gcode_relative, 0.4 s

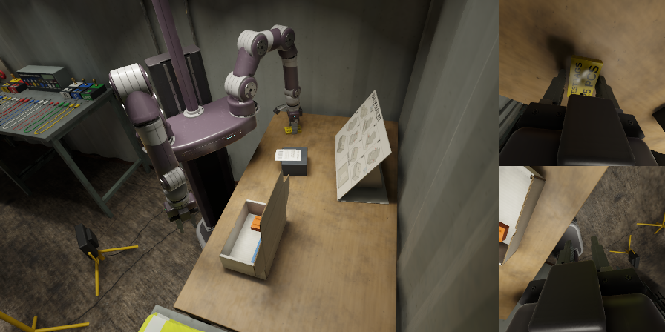R 381 -216 150, 1 -8 -100, -1 -100 8, 34. L -25 482 16, 0 -1 -100, 92 -40 0, 58. Base. Camera 1035 -200 928, -69 26 -67, 46 88 -13

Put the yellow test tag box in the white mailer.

T2 G91 G1 X-0.1 Y0.6 Z-0.8 A-0.2 B0.0 C0.0 S52.0
